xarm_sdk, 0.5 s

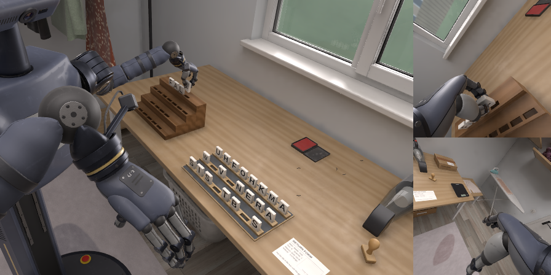R 512 -203 1225, 0 0 -100, 100 0 0, 96, tips 15 -12 123, 21 106 124, 4 106 125, -13 107 122, -28 104 102. L 144 787 965, -14 12 -98, -54 -84 -2, 7, tips 15 -35 124, 24 -57 125, 6 -57 126, -10 -43 56, -22 -42 51. Base. Camera 680 -490 1646, -26 78 -58, 93 36 8
right.set_servo_cartesian([512.5, -203.0, 1225.0, -180.0, -0.1, 89.9])
right.set_gripper_position(850)
right.move_thumb(14.9, -12.0, 123.1)
right.move_index(21.1, 105.6, 124.2)
right.move_middle(3.9, 106.3, 125.3)
right.move_ring(-12.6, 106.7, 121.6)
right.move_little(-28.2, 104.4, 102.2)
left.set_servo_cartesian([143.8, 787.0, 965.3, -178.7, 10.6, -32.1])
left.set_gripper_position(63)
left.move_thumb(15.3, -35.2, 124.1)
left.move_index(24.3, -57.4, 125.2)
left.move_middle(6.5, -57.2, 125.5)
left.move_ring(-10.0, -43.1, 55.9)
left.move_little(-21.7, -41.5, 50.6)
base.move(0.0, 0.0, 0.0)

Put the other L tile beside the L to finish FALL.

right.set_servo_cartesian([512.6, -203.0, 1225.0, -180.0, -0.1, 89.9])
left.set_servo_cartesian([136.0, 792.1, 951.6, -178.6, 10.8, -32.0])
left.set_gripper_position(0)
left.move_thumb(16.9, -49.7, 119.5)
left.move_index(22.8, -50.3, 122.7)
left.move_middle(5.4, -50.1, 121.6)
left.move_ring(-10.1, -43.4, 55.7)
left.move_little(-21.4, -41.6, 50.6)
base.move(-0.1, 0.1, 0.0)
